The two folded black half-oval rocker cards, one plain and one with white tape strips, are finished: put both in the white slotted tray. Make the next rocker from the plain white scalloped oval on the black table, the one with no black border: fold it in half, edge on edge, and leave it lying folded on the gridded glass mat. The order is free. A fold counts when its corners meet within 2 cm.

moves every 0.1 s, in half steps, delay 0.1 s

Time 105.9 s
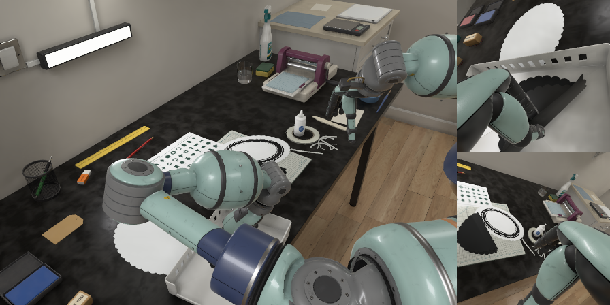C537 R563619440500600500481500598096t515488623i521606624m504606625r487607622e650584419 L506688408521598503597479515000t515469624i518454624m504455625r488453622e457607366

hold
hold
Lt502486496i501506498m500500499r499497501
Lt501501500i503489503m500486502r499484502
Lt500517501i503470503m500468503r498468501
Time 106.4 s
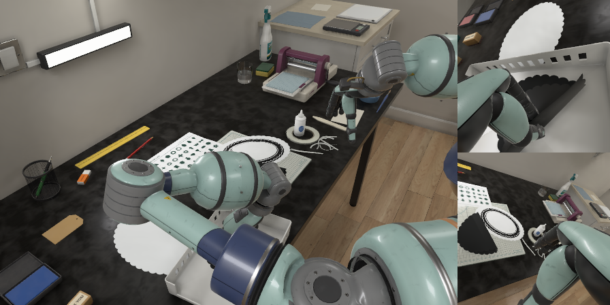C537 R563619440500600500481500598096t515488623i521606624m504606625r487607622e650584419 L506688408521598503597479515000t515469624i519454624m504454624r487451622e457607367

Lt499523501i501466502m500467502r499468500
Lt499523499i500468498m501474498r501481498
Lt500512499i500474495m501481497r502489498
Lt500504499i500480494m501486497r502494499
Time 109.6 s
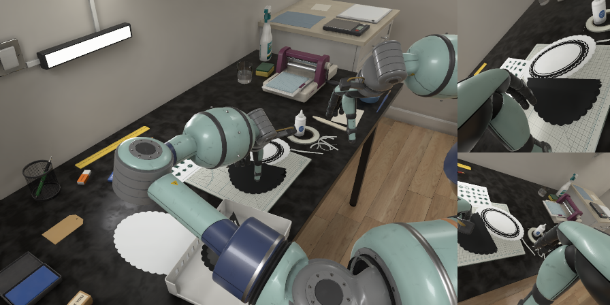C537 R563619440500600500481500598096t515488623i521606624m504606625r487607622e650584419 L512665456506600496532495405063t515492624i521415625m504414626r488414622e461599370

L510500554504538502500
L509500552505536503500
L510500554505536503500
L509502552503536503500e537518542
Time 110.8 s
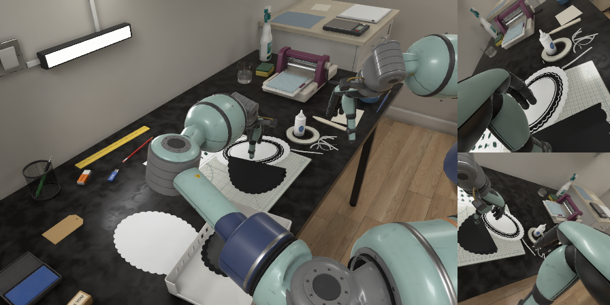C537 R563619440500600500481500598096t515488623i521606624m504606625r487607622e650584419 L516666482500600500474500404063t515492624i521415625m504414626r488414622e472606383

hold
hold
L505524503500506500500t500499500i500501500m500501500r500501500
L507552512500510500500
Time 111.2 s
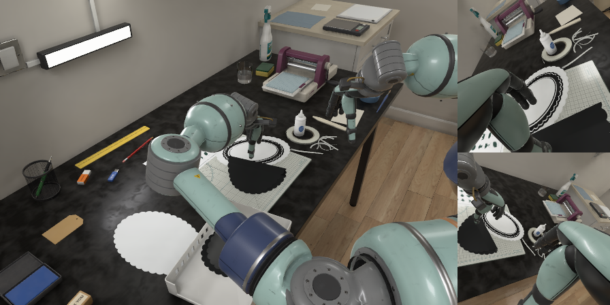C537 R563619440500600500481500598096t515488623i521606624m504606625r487607622e650584419 L516666482500600501473501404063t515492624i521415625m504414626r488414622e472606383

L506570511498508501500
L505572506500504500500
L503564500
L502550496e524534517
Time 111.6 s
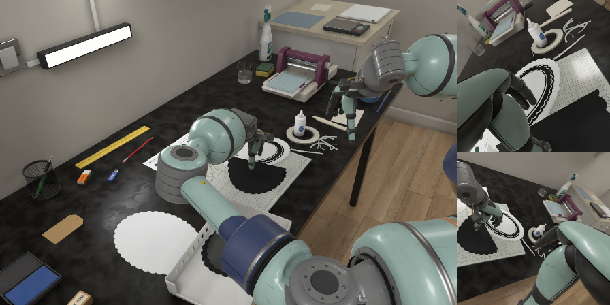C537 R563619440500600500481500598096t515488623i521606624m504606625r487607622e650584419 L517681485500600500468500405061t515492624i521416625m504415626r488415622e475614386

L501536494
L501524494
L501516494
Lt500499501
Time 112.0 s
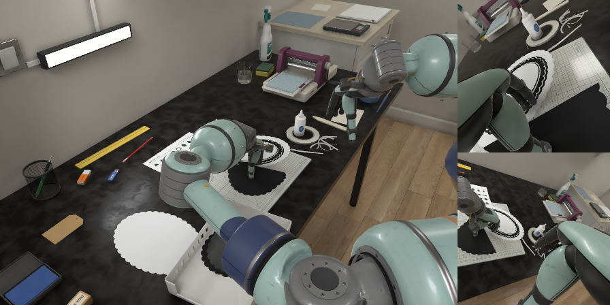C537 R563619439500600500481500598096t515488623i521606624m504606625r487607622e650584419 L517688485500600500468500405061t515491624i521416625m504415626r488415622e476618387

hold
hold
Lt500498500i500502500m500502500r500502500
Lt500497500i500505500m500505500r500505500
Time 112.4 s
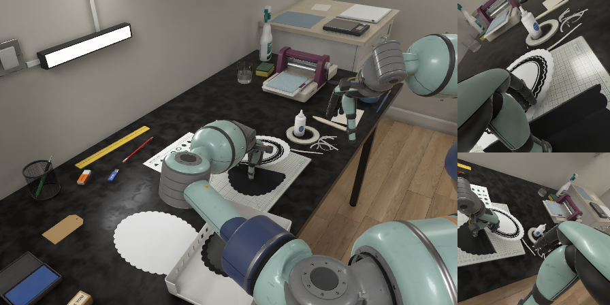C537 R563619439500600500481500598096t515488623i521606624m504606625r487607622e650584419 L517689485500600500468500405061t515491625i521416625m504415626r488415622e476618387

Lm500505500
Lt500497500i500505500m500505500r500505500
Lt500497500i500505500m500505500r500505500
Lt500497500i500505500m500505500r500505500
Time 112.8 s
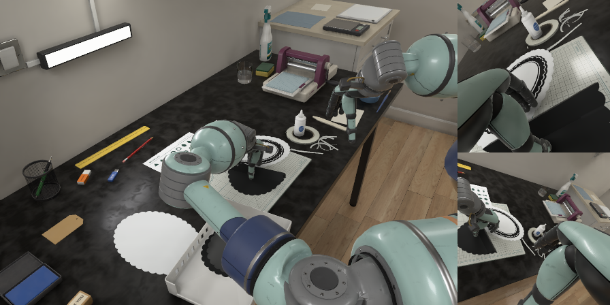C537 R563619440500600500481500598096t515488623i521606624m504606625r487607622e650584419 L517689485500600500468500405053t515489625i521421625m504421626r488420622e476618387

Lt500496500i500505500m500506500r500505500
Lt500496500i500505500m500506500r500506500
Lt500496500i500505500m500506500r500506500
Lt500495500i500505500m500506500r500506500
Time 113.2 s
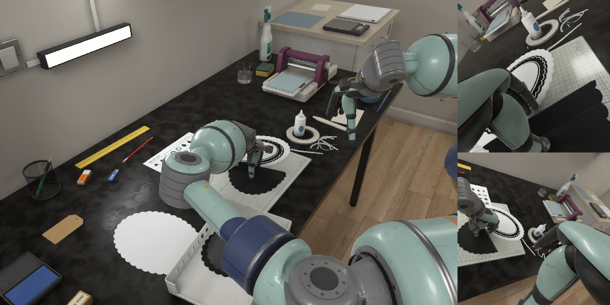C537 R563619440500600500481500598096t515488623i521606624m504606625r487607622e650584419 L517689485500600500468500405042t515485625i521428625m504428626r488427622e476618387

Lt500494500i500505500m500506500r500506500
Li500505500m500506500r500506500
Lt500494499i500505500m500507499r500506500
Lt500493499i500505500m500507499r500506500
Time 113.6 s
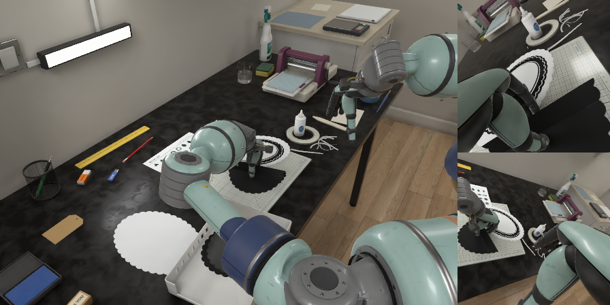C537 R563619440500600500481500598096t515488623i521606624m504606625r487607622e650584419 L517689485500600500468500405033t515481625i521433625m504434626r488435622e476618387

Lt500493500i500505500m500507499r500506500
Li500506500m500506500r500506500
Lt500495500i500506500m500506500r500506500
Lt500493500i500506500m500506500r500506499
